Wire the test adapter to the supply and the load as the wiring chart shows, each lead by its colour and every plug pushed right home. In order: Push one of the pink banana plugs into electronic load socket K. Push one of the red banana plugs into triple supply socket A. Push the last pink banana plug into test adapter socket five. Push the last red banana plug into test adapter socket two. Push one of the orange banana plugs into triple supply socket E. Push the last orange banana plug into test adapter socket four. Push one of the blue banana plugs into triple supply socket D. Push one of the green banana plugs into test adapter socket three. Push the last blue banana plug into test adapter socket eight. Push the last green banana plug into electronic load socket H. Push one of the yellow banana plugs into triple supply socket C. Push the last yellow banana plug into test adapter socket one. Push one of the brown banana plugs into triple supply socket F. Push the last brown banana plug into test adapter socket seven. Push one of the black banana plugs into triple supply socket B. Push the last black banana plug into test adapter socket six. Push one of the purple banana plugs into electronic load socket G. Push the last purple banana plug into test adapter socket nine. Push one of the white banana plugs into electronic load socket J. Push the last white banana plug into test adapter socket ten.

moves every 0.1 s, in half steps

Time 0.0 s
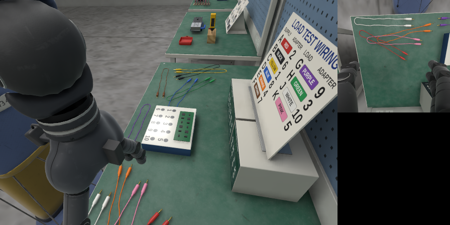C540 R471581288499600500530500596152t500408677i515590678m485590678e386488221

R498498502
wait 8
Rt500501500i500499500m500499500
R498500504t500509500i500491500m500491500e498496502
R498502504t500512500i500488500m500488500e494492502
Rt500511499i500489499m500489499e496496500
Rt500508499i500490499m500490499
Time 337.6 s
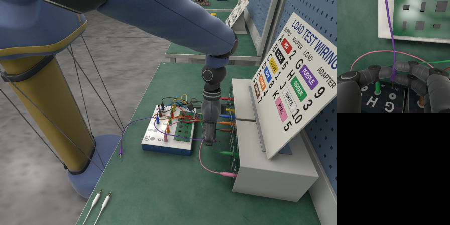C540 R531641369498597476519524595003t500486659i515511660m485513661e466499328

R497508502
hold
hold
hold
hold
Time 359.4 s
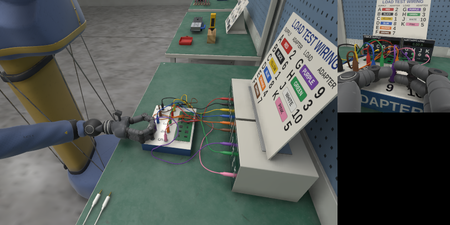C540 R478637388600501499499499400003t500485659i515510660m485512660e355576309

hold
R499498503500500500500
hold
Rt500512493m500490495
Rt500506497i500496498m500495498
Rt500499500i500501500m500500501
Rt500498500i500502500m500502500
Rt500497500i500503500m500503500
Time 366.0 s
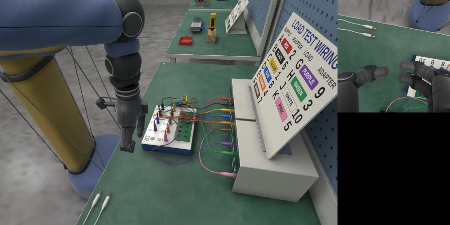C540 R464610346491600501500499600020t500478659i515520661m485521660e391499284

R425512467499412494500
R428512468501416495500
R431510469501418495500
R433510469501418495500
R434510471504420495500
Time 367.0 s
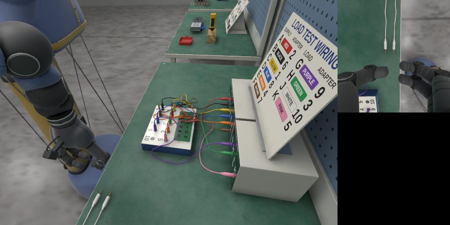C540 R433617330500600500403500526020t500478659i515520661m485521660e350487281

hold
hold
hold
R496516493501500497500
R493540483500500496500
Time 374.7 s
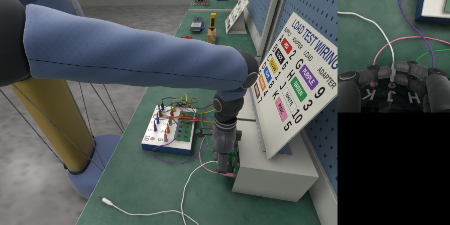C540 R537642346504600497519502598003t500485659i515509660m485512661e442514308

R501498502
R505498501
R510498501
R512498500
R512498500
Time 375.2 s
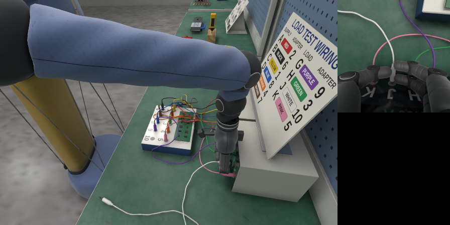C540 R539642346504600497519502598003t500485659i515509660m485511661e443515309

R512498500
R513498499497500499500
R516498500
R518498499
R518498499
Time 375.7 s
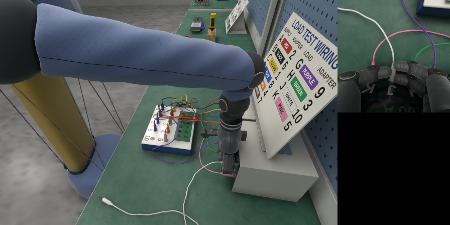C540 R541642345504600497518502598003t500485659i515509660m485511661e445515310

R518498499
hold
R499498503500500500500
hold
hold
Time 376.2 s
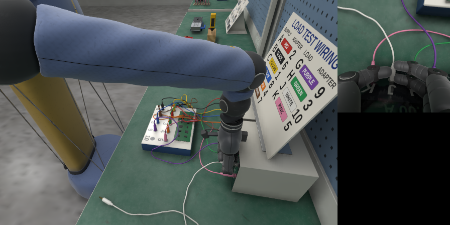C540 R541642345504600498518501598003t500484659i515509660m485511660e445515310

hold
hold
hold
R497496502500500500500
hold
hold
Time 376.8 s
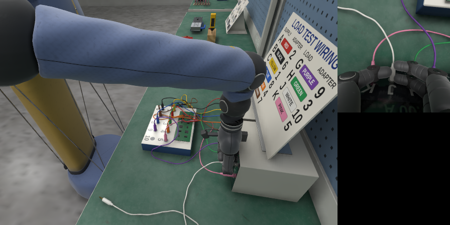C540 R541642345504600499518501598003t500484659i515509660m485511661e444515310

hold
hold
R497496502500500500500
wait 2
Rt500510494i500492496m500492496
Rt500504498i500497499m500497499
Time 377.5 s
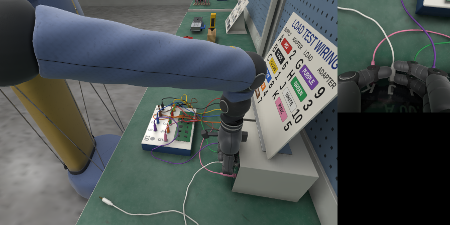C540 R541642345504600499518500598003t500485659i515509660m485511661e444515310

Rt500499500i500501500m500501500
Rt500498500i500502500m500502500
Rt500496500i500504500m500504500
Rt500495500i500505500m500505500
Rt500494500i500508500m500507500
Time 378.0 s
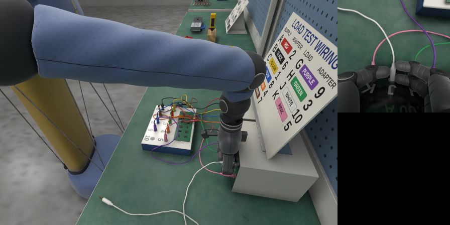C540 R541642345504600499518501598011t500480659i515513661m485515660e444515310

Rm500507500
Rt500497499
hold
Rm500500499
hold
Rm500499500
Rt500501500
hold
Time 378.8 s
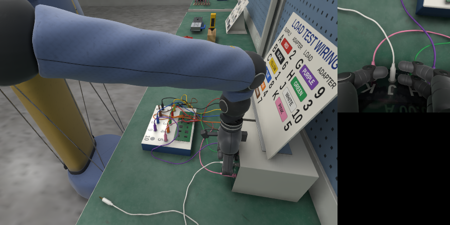C540 R541642345504600498518501598020t500477658i515518661m485520660e444515310

R498494501t500499500i500502499m500501500
R499476503497502499500t500499501
R499452503496502500500i500502500
R490424503t500501500
R480402505498500501500t500502500
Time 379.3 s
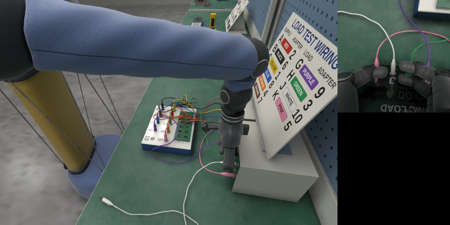C540 R540633345504600496519503598022t500476659i515520660m485520660e443511308

R462390506497492502500
R448388503497480502500e467452471
R431406497499456503500e447454461
R416434487500434504500e434466458
R405464479500424504500e421480456
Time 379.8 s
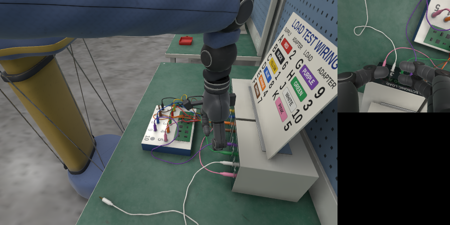C540 R525608344505600496488505599020t500478659i515521660m485520660e429499298

R399486478499420503500e415488457
R397498479499420503500
R397502479501420502500
R397504479502420503500
R395508478499422503500
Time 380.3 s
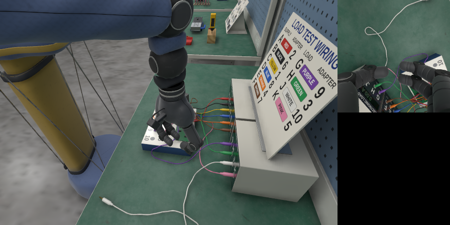C540 R498607338505600499423504564020t500478659i515521660m485520660e403496287

R397510479499422503500
R397512479499420503500
R397514479499420503500
R399514478499422503500
R399512478500422500500
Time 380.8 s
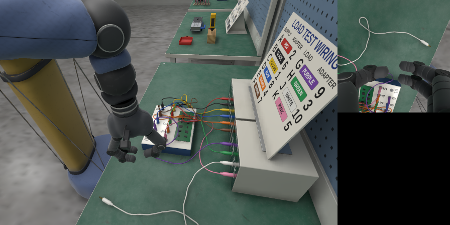C540 R470611331503600501400503495020t500478659i515521660m485520660e377494281

R397514479500420500500
R397514479498420501500
R400514480498422501500e408488501
R406512481500426500500
R413512482500432500500
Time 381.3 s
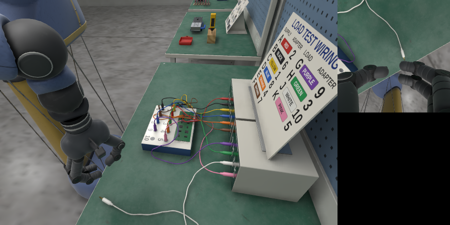C540 R443615325501600502430503429020t500478659i515521660m485520660e352490280

R431508485498446501500
R451506492498462501500e455496503
R476502498500480500500e471504503
hold
hold
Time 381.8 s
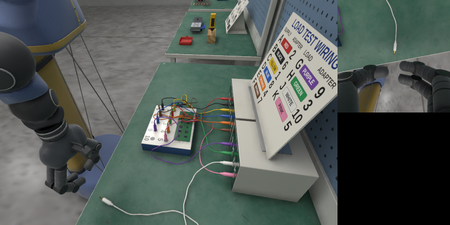C540 R432617322501600502455502411020t500478659i515521660m485520660e341488282

hold
R506516499
R513538495499500503500
R522562490500500504500
R529582486500500504500
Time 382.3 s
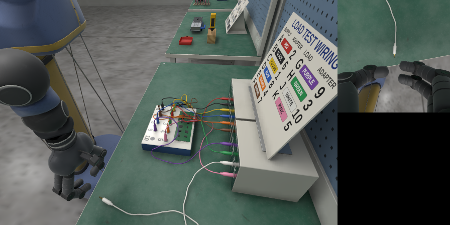C540 R435626321499600503454502411020t500478659i515521660m485520660e349490281

R532592484499500505500
R530592485
R520578491498502501500
R505562497
R498542501499500498500
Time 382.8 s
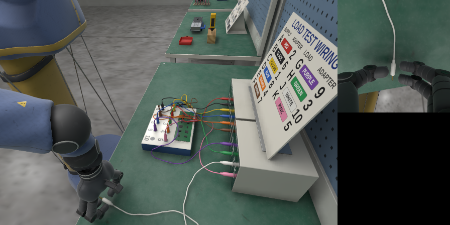C540 R442649317495600503454500411020t500478659i515521660m485520660e368497280

R496524500
R498510501
hold
hold
R498496504
Rt500504500i500496500m500496500
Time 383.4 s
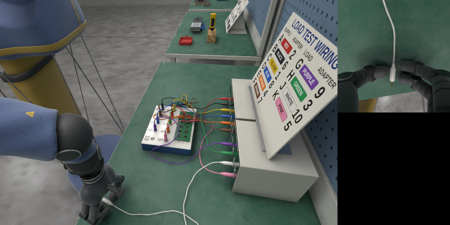C540 R442653317495600502454500411020t500478659i515521660m485520660e370498281

Rt500505500i500495500m500495500
Ri500495500m500495500
Rt500503500i500495500m500495500
Rt500503500i500495500m500495500
Rt500503500i500495500m500495500
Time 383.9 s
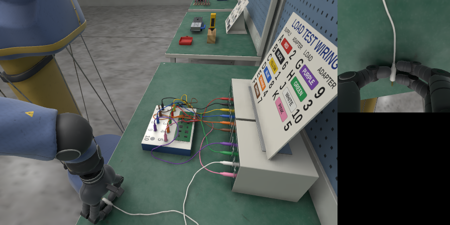C540 R442653317495600502454500411007t500484659i515514660m485513660e370498281

Rt500499500i500495500m500495500
Ri500495500m500501500
Rt500503498i500498499m500498499
Ri500500499
Rt500505498i500500499m500497499
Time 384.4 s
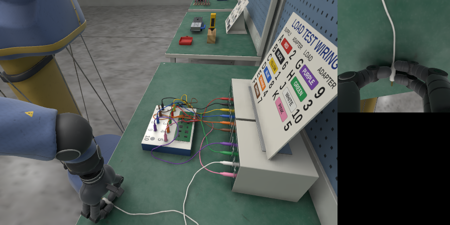C540 R442653317495600502454500411004t500484658i515510660m485512660e369498281

Ri500499499
Ri500498499
Rm500496498
Rt500504498i500497498
R498494501
R494472506500502500500t500505497i500496498m500495497
R492446510500508500500
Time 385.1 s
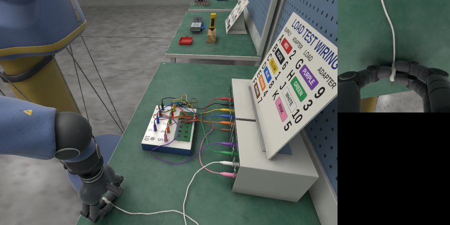C540 R441651318495600502454500411004t500485659i515510660m485512660e368497280

R502434511499526498500t500506497m500494497
R519434512497548495500
R539446512494568494500t500507496i500495498m500493497
R551460512495580496500
R556468513494582497500t500508495i500495497m500492496
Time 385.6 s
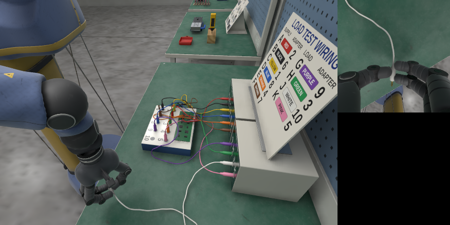C540 R449636320500600500417500444003t500485659i515510660m485512660e365494280

R554468513491582496500
R554468513490582499500t500510495i500494497m500491496
R553468511491580501500e568510505
R554466513489582502500t500511494i500493496m500491495e577508508
R558464512489588502500e587508514
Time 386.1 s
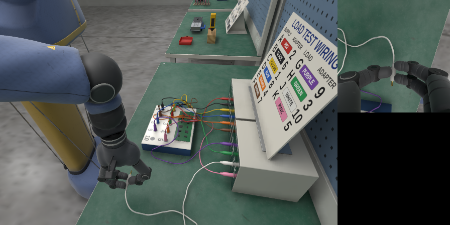C540 R463628322499600492401500516003t500485659i515510660m485512661e380497281

R559464514489586504500t500511493i500492495m500489494e593508517
R556468513491584508500e593508520
R558466512492586507500e593508524
R554466510492580507500t500512492i500491495m500488493e578504522
R547470509493572509500e570490521
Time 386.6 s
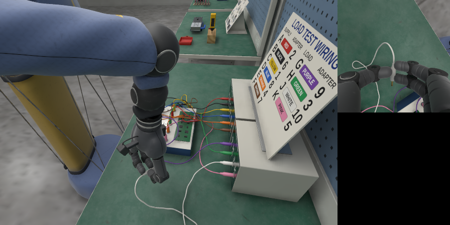C540 R479620325486599490443500582003t500485659i515510660m485512661e402498286

R543472510496568509500e574476524
R550468510496576509500e573462527
R559466510497586511500
R562464508500592512500e562478526
R561464509502594511500e549482520
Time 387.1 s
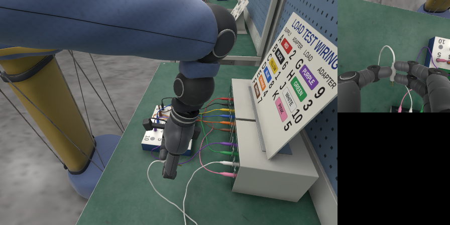C540 R494613327473596504515500599003t500485659i515510660m485512661e420491293

R557460511504590511500
R551462512509590511500
R544464516512590512500e504496502
R538464522517590513500e490498494
R531462528523588512500e461518481
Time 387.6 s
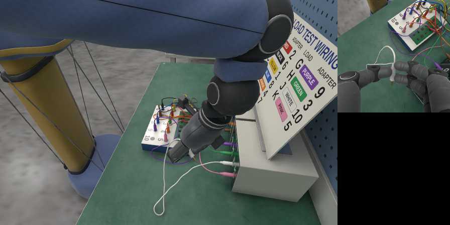C540 R508603332478591534585500553003t500485659i515510660m485512661e423489294

R521464532529586511500e433528469
R512468532534580503500e401530458
R505468536537576499500e376526459
R497468539536572495500
R496470541535566489500
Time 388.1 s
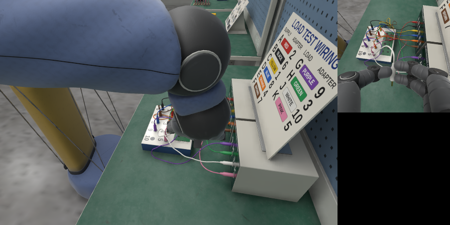C540 R513595342511576564598501482003t500485659i515509660m485512661e396495285

R494472541533562485500
R494472541531562482500
R494472541529562478500
R492474542528560477500
R490478546526560473500
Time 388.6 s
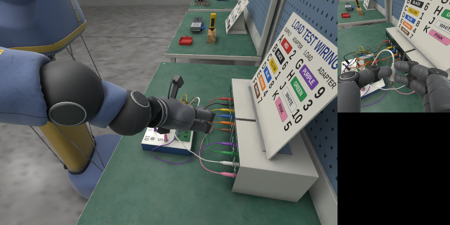C540 R514588352557555562574500432003t500485659i515509660m485512661e366493280

R484482549522560471500
R477486548520560470500
R463502545516552472500
R449520539511540475500
R442528536507534477500
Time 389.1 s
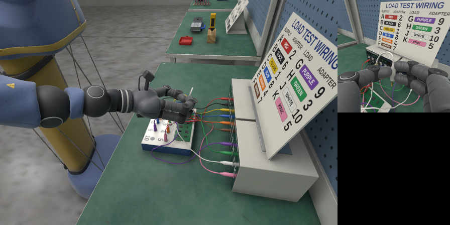C540 R508587363590530533534500406003t500485659i515509660m485512661e362495280

R436536537506530478500
R427546538504526479500e578574510
R417554537503526482500e587594518
R433542528501520486500e572584520
R457528518499512491500e544560516
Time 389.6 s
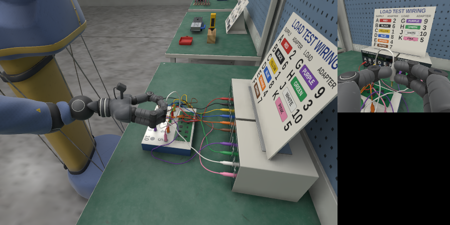C540 R491598370598515513513501401003t500485659i515509660m485512661e380514283

R477512511499508494500
R480510509500506496500
R482508508500506496500
R482510508500506496500
R484508509500506496500
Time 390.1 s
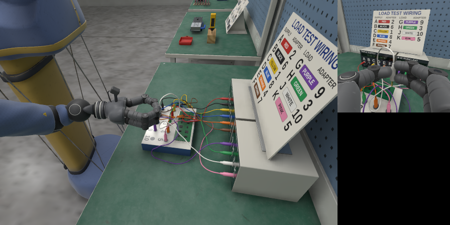C540 R486601372599511508508500400003t500485659i515509660m485512661e385522286

R483508507
R483508510500504496500
R482508508500504496500
R483508510500504496500e501528509
R483508510501504497500e487532510
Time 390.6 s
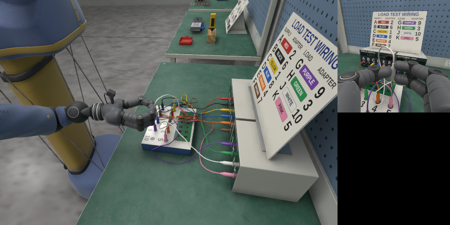C540 R482604374600508505505500400003t500485659i515509660m485512661e388530288

R483510510501506497500e477534504
R483510507500506496500e467536503
R483518507e465538507
R483528507500504496500e467542510
R484534509e467546515
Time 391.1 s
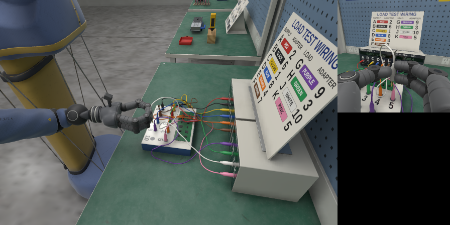C540 R478609376600505501501500400003t500485659i515509660m485512661e380541291

R484536509501504497500e466544513
R484536509501504497500e470544515
R489542504e472540516
R495544503e475532512
R497530502e483518507
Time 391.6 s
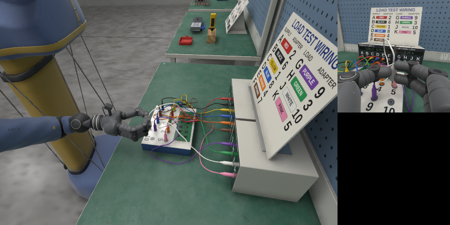C540 R475621377600503499499500400003t500485659i515509660m485512661e372553296

hold
hold
hold
R499518503498500501500e490512506
R499540503e477526511
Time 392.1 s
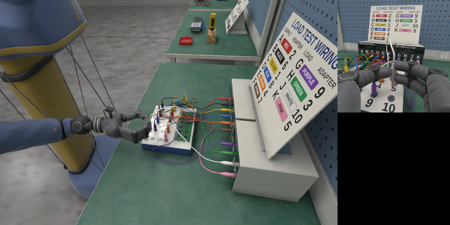C540 R475624377600504499499500400003t500485659i515509660m485512661e371555297

R498544501498500501500e471530514
R501532502e472522512
R501524502i500492496e477516509
R501516502e484510505
R499506503e492504502
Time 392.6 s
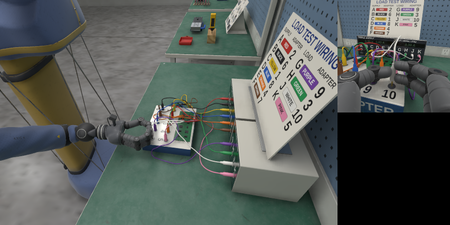C540 R476633377600504499499499400003t500485659i515509661m485512660e364562300

hold
hold
hold
R499498503
R499502503
R498506501e486506504
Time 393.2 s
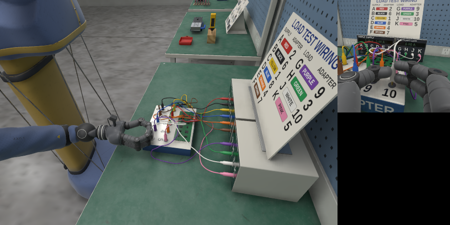C540 R476634377600504499499499400003t500485659i515509661m485512660e364562300

R498510501e481510507
R497512502e481510507
R498510501e482508506
R498514501e482510506
R498516501e483510507
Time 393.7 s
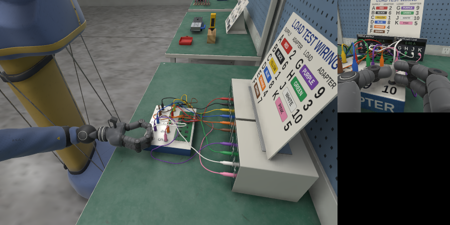C540 R476636377600504498498499400003t500485659i515509661m485512660e359565302

R497520502i500491494m500489494e483510507
R499516503e483512507
R501498502500500500500e499498498
hold
R501498502
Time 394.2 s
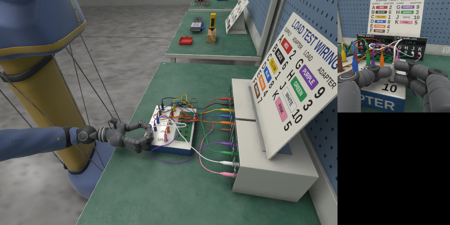C540 R476637377600504499499500400003t500485659i515509660m485511660e357566302

R499498503498500501500
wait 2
Rt500512493m500490495
Rt500506497i500496498m500495498
Rt500499500i500501500m500499500
Rt500498500i500502500m500502500
Rt500497500i500503500m500503500
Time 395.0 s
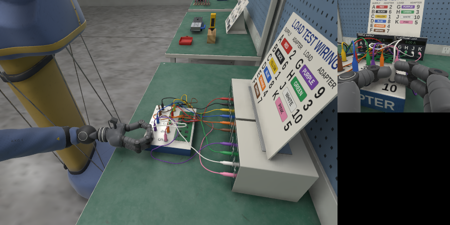C540 R476637377600504499499499400005t500484659i515510660m485512660e357566302

Rt500496500i500504500m500504500
Rt500494500i500508500m500507500
Rt500497500m500507500
Rm500506500
Rt500501500
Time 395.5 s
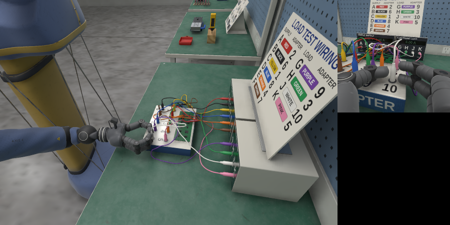C540 R476637377600504499499499400018t500479659i515519660m485520660e357566302

hold
hold
R494498501t500499500i500501500m500501500
R478496501t500491500i500509500m500510500e478496499
R460490503t500489500i500512500m500514500e458494499
R458478504t500491500m500513499e453488495
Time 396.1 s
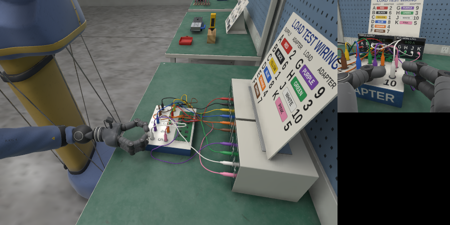C540 R470636377600504498499499400036t500471659i515528660m485531660e353565302

R466464501m500504500e458480492
R480440502m500498500e463468485
R492416502e471454478
R486398504502500499500e486442471
R474394506e497434467
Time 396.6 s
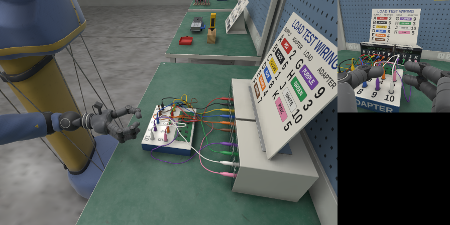C540 R465616377600505498498500400040t500468659i515531660m485531660e344555297

R453412511501500497500e494444474
R438432513e484458484
R443454513e472472491
R458472511e467486499
R476488507e478494501
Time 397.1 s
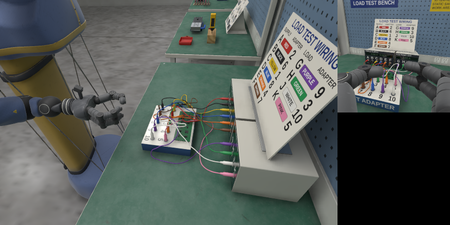C540 R453602380600505498498500400040t500468659i515531660m485531660e339545293

R490496503
hold
hold
hold
hold
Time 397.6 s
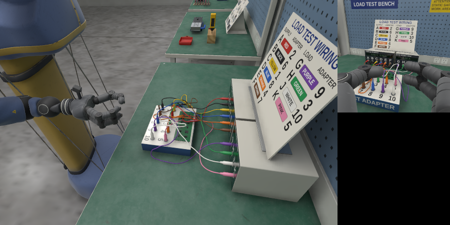C540 R452602380600504498498500400040t500468659i515531660m485531660e338545294

hold
hold
hold
hold
hold
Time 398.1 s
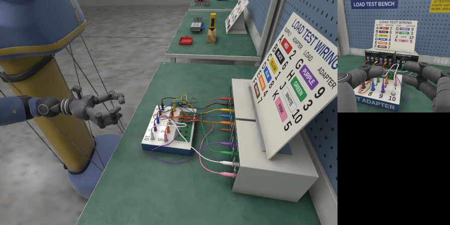C540 R452602380600504498498500400040t500468659i515531660m485531660e338545294

done
